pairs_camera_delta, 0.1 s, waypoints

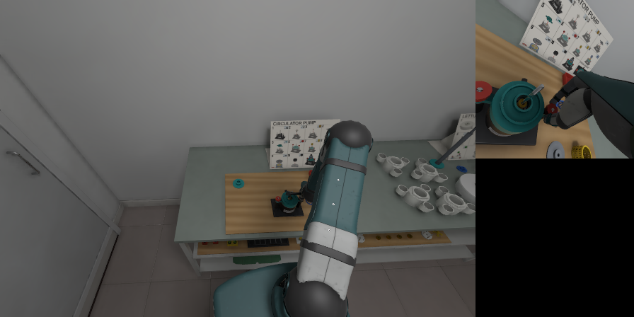R 321 194 1011, 0 68 73, 36 -68 63, 11, tips 11 28 125, 16 64 127, 7 45 69. Camera 1739, 0 -68 -73

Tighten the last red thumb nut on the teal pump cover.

position x=+3 y=+1 z=-1 rotation rx=-0.3 ry=+0.6 rz=+0.6 grip=+4 thumb thumb_x=+7 thumb_y=-3 thumb_z=-1 index index_x=-1 index_y=+4 index_z=+0 middle middle_x=+0 middle_y=+0 middle_z=-1
